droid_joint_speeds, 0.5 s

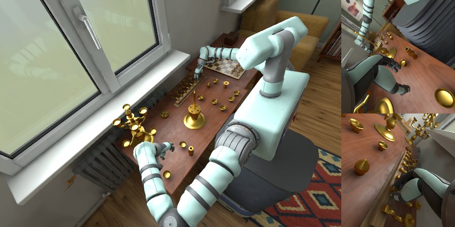R joints 61 53 -47 50 -97 91 68, 588 -314 41, -4 0 -100, 11 99 0, 7, tips 13 27 104, 20 47 105, 5 47 104. L joints -2 85 2 120 138 -80 -47, 342 335 122, -1 0 -100, 1 100 0, 48, tips 12 -9 104, 20 -70 105, 6 -69 105. Torso joints 199. Base. Camera 37 536 909, 46 -41 -79, -76 -64 -11

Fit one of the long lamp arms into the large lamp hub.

[0.03, 0.09, 0.01, 0.14, 0.00, 0.04, 0.09, 1.00, 0.000, 0.000, 0.000, 0.000, 0.000, 0.000, 0.000, 0.000, 0.000, -0.01, 0.00, 0.00, 0.00, 0.00, 0.00, 0.00, 0.41, 0.000, 0.000, 0.000, 0.000, 0.000, 0.000, 0.000, 0.000, 0.000, 0.000, 0.000, 0.000, 0.000]
